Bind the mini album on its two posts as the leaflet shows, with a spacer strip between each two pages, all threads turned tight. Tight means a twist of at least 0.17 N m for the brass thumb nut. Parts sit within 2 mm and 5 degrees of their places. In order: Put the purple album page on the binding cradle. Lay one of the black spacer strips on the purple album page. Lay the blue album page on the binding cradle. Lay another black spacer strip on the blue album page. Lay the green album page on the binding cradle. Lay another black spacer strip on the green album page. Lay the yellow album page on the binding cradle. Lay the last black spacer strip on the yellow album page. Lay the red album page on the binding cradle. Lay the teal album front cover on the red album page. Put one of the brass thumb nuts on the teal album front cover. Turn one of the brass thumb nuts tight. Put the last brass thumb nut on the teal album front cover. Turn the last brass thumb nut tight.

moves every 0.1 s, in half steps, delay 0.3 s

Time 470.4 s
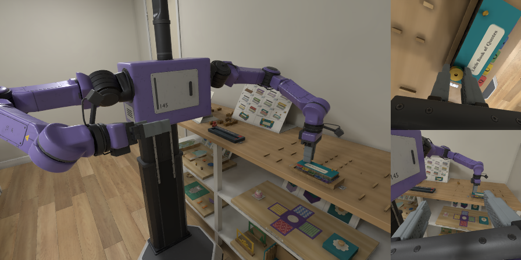C521 R471545380572507569568477431094e363529388 L611615450500600500417500444023e589538528

L499500498501660502500
L500500500501660502500
L500500500500660500500e499502503
L500500500500660500500
L498500501500660500500
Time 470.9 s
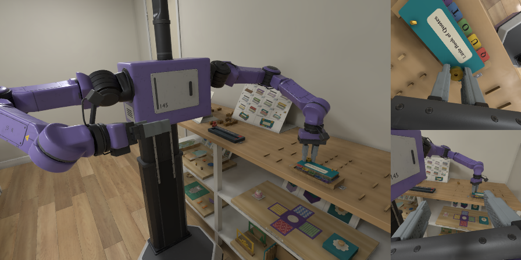C521 R471545380572507569568477431094e363529388 L611615450500600500410500543023e589537528

L498500501501660502500
L498500501501652502500
L498500501501614502500
hold
L500500500500530500500
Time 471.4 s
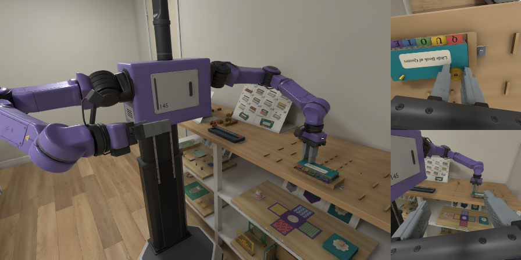C521 R472545380572507569568477431094e363529388 L611615450500600500491500600023e589537528

hold
hold
hold
L500498500500500500510
L500498500500500500508
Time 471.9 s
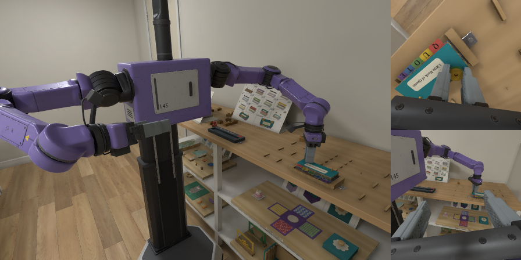C521 R471545380572507569568477431094e363529388 L611615450500600500530500595023e589537528

hold
L500500500
L500500500500492500500
L500500500500454500500
L500500500500410500500
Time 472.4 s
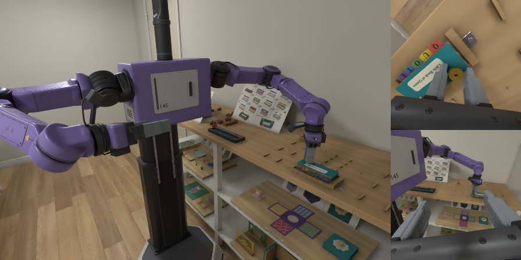C521 R471545380572507569568477431094e363529388 L611615450500600500530500595031e589537528

L500500500500372500500
L500500500500352500500e498506501
L500500500500344500500
L500500500500342500500
L500500500500340500500
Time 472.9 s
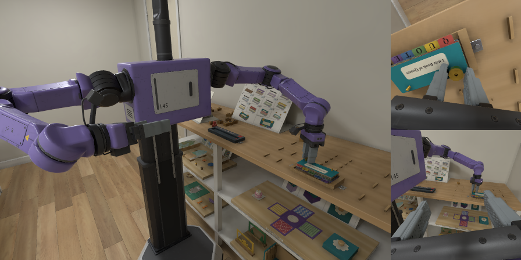C521 R471545380572507569568477431094e363529388 L611615450500600500477500597031e589537528

L498500501500340500500
L498500501500340500500
L498500501500340500500
L500500500502340499500e498508501
L500500500502340499500
